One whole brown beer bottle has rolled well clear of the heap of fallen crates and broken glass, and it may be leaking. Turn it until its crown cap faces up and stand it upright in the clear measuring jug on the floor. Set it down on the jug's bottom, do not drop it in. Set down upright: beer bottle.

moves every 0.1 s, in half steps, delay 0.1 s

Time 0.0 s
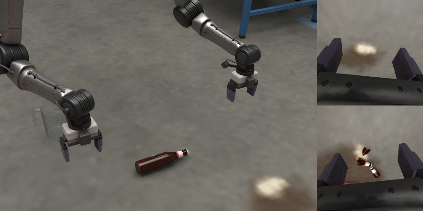C534 R445697483500600500587500549094e381641533 L588701580500600500587500548094e534634638

hold
B503500494
B510500480
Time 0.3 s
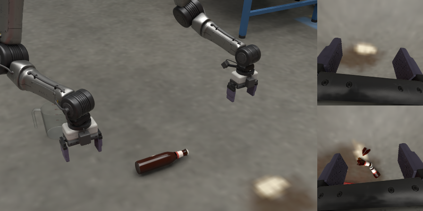C534 R445697483500600500587500548094e381641533 L588701580500600500588500548094e534634638

B519500462
B527501446
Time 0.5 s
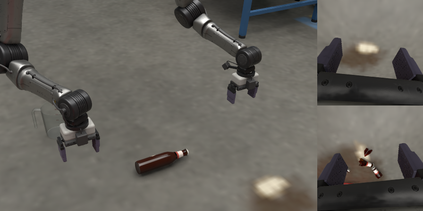C534 R442697483500600500589500545094e380641533 L588701575500600500589500545094e536634635

B531502437
B531503437
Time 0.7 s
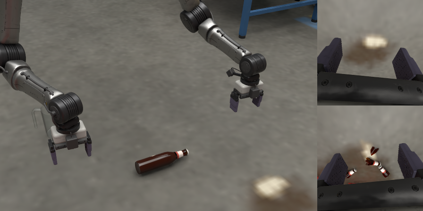C534 R435697477500600500593500538094e378641533 L589701557500600500593500538094e541634624

B527504445
B520504459
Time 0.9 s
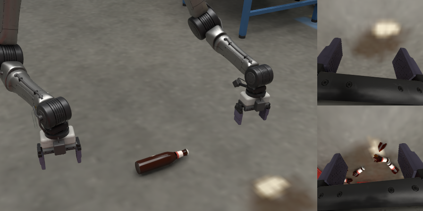C534 R429696470500600499596500529094e377641534 L590700535500600500596500529094e547634608

B510502478
hold
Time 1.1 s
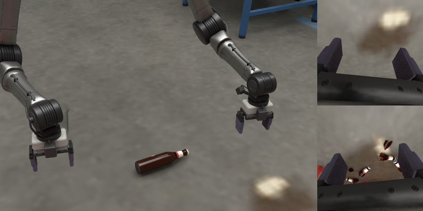C534 R425696468500600500597500524094e376641534 L589700525500600500597500524094e551634597

hold
hold
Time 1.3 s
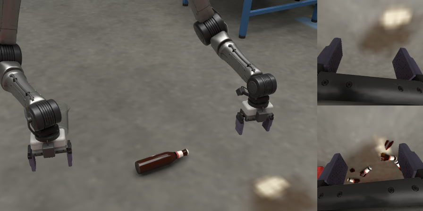C534 R424696469500600500597500524094e376641535 L588701525500600500597500524094e552634595

hold
hold
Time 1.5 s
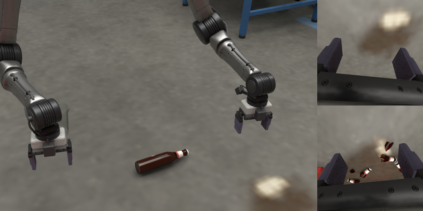C534 R424697471500600500597500524094e376641535 L588701527500600500597500524094e551634596

hold
hold
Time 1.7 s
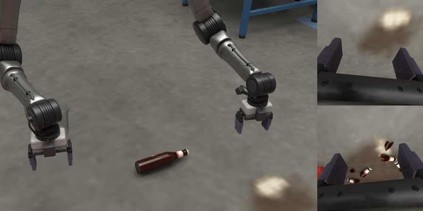C534 R424696470500600500597500524094e376641535 L588701526500600500597500524094e551634596

hold
L484506509500506500500
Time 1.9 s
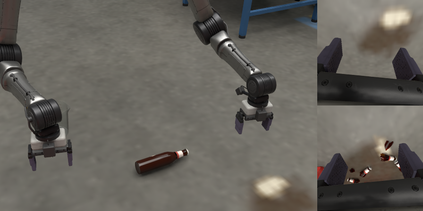C534 R424696469500600500597500524094e376641535 L588701526500600500597500524094e551634596

L467512512500514500500
L441524518498524500500
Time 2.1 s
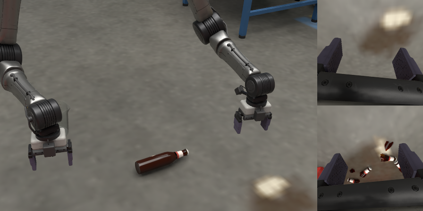C534 R425697470500600500597500524094e376641535 L586701527500600500598500521094e551634597

L421532526498532500500
L407536534498538500500
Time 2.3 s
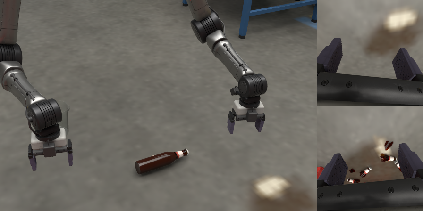C534 R425696469500600500597500524094e376641535 L580704528500600499599500512094e549635600

L405536533498538500500
L408536532498538500500
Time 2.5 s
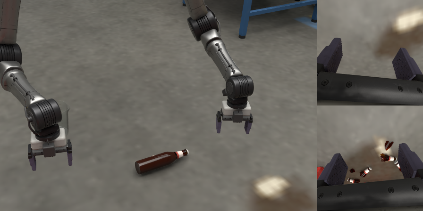C534 R424697470500600500597500524094e376641535 L570708532500600499600500498094e546635605

L410536530498538500500
L410536530498538500500
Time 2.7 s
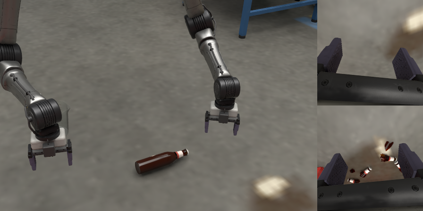C534 R424697470500600500597500524094e376641535 L561711536501600498599499484094e543635609

L408538532498538500500
L408542532498538502500
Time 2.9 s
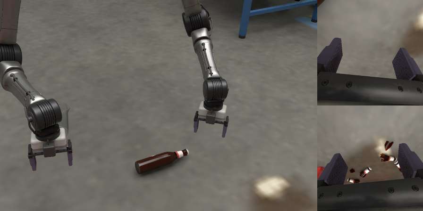C534 R424697470500600500597500524094e376641535 L551715539501600497596499471094e540635613

L410544532498538502500
L412546531498538500500
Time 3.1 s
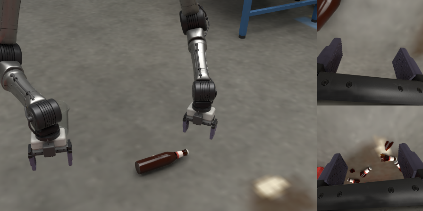C534 R424697470500600500597500524094e376641535 L542720542500600496591499458094e538635615

L414546529498540500500e468506508
L417550528498538500500
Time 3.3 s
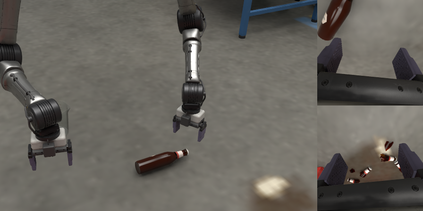C534 R424697470500600500597500524094e376641535 L532725545500600496584498446094e535635617

L417554528498538500500
L421562528498538500500
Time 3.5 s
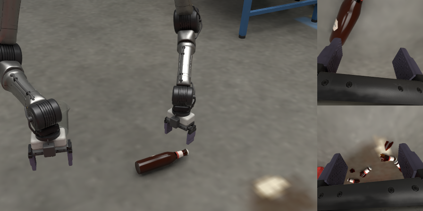C534 R424697470500600500597500524094e376640535 L524730548499600495575497434094e531636617

L427566526498538500500
L441572520498536500500
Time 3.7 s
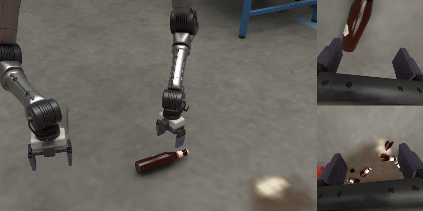C534 R424697470500600500597500524094e376640535 L516737551499600495566497425094e528637616

L454574515498534500500
L472562508498526500500
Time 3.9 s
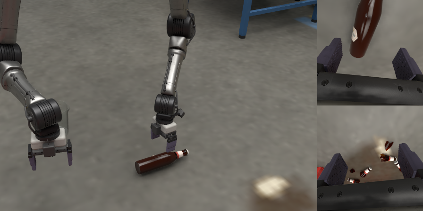C534 R424697470500600500597500524094e376640535 L510745553498600494555496417094e525639612

L489542504498518500500
L498520502500508500500
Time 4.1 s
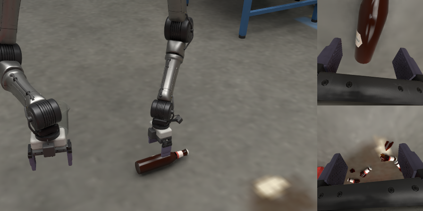C534 R424696470500600500597500524094e376640535 L507751554498600493548495412094e523641607

hold
hold
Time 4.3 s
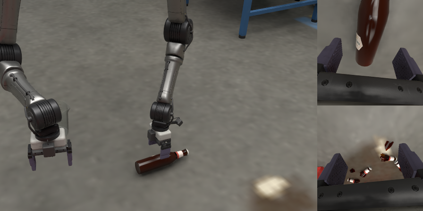C534 R424696469500600500597500524094e376640535 L507752554498600493545495411094e523641605

hold
L500502500
R500506500e500508500 L500508500e498508500
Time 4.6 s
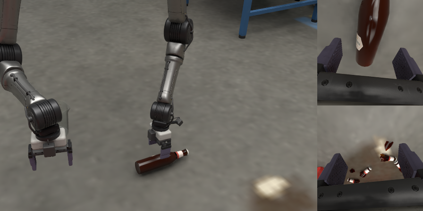C534 R424697470500600500597500524094e376640535 L507752554498600494546495411094e523641605

R500516500e500516500 L500516498e498516502
R500520500e500520500 L500518500e500520502
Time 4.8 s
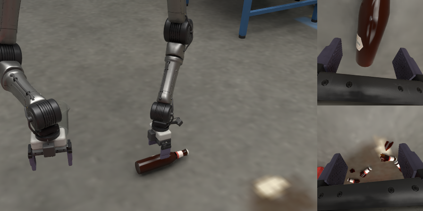C534 R424697470500600500597500524094e376641535 L507753554498600494546495411094e523642605

hold
hold
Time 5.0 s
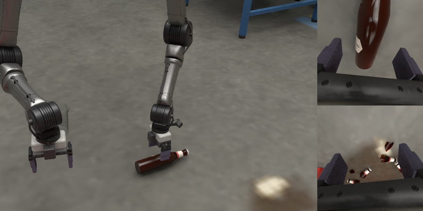C534 R424699470500600500597500524094e376643535 L507755554498600494546495411094e523644605

hold
hold
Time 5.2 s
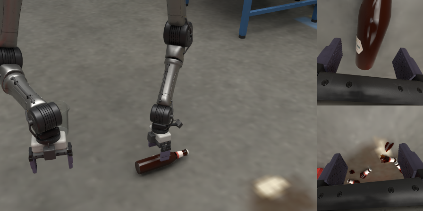C534 R424699470500600500597500524094e376643535 L507755554498600494546495411094e523644605

hold
L502514498
L502530498
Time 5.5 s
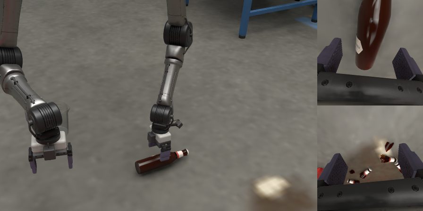C534 R424699469500600500597500524094e376643535 L507755554498600494546495411094e523644605

L502546498
L501552496500502500488
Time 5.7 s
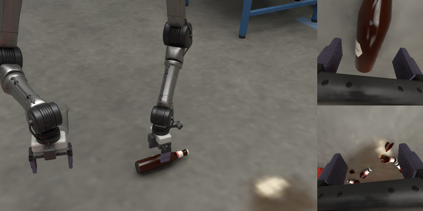C534 R424699470500600500597500524094e376643535 L507758554498600494546495411094e522645602

L501552496
L500548498500500500476
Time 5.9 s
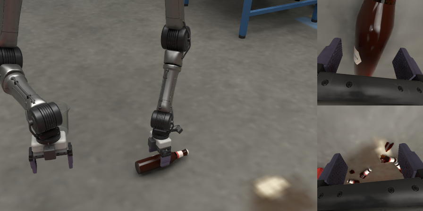C534 R424699470500600500597500524094e376643535 L508764554498600494545495411094e520647596

L500536500
L502522502
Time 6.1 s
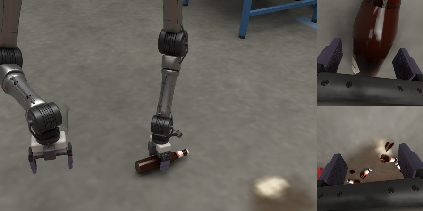C534 R424699469500600500597500524094e376643535 L507769553497600493545495411090e517648588

hold
hold
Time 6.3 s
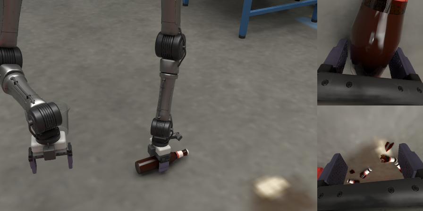C534 R424699469500600500597500524094e376643535 L508771553498600493545495411072e515648582

hold
L500500500500500500460
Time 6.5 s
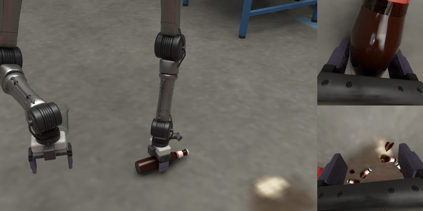C534 R424699469500600500597500524094e376643535 L508771553498600493545495411070e514648582

L500500498500500500460
L498500498500500500460
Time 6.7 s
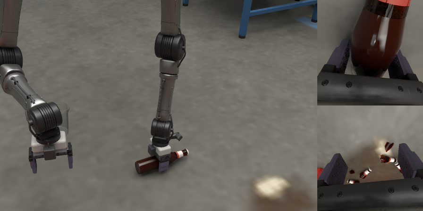C534 R424699470500600500597500524094e376643535 L508772554498600494545495411070e514648582

hold
L500500500500500500460
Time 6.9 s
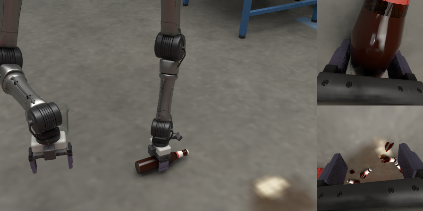C534 R424699470500600500597500524094e376643535 L508772553498600494545495411062e514648582

L502500500500500500490
L500498500500500500490
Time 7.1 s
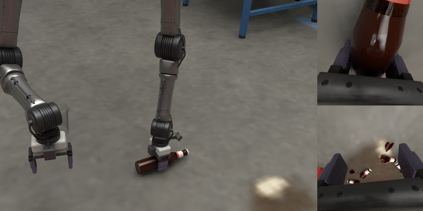C534 R424699470500600500597500524094e376643535 L508772553498600493545495411058e514648582

R502498502 L500484500502498500490
R501494506500500500495 L500464502506496499500
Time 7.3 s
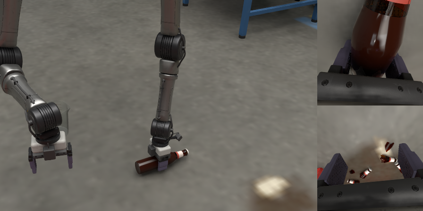C534 R424699470500600500597500524094e376643535 L507771554498600494545495411058e514648582

R501486523500498500500 L501438506515488499500
R500474541500496500491 L502418511522480501500
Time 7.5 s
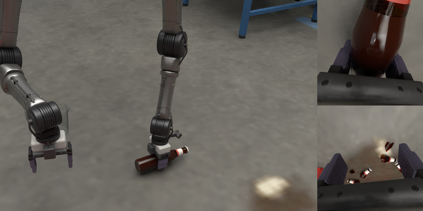C534 R424698470500600500597500524094e376643535 L507767553498600497547498412058e517648588

R500458561500492500500 L498410512526474501500
R499444575500492500495 L491410512529474500500
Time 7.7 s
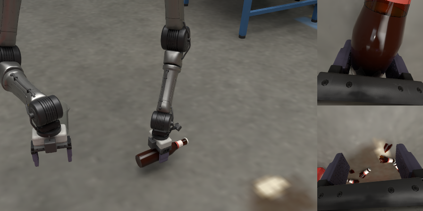C534 R424695475500600500597500526085e374644538 L508758555498600506555506416058e520646597

R499438585500492500500 L483412513529474500500
R497438591500492500497 L480414516529474500500
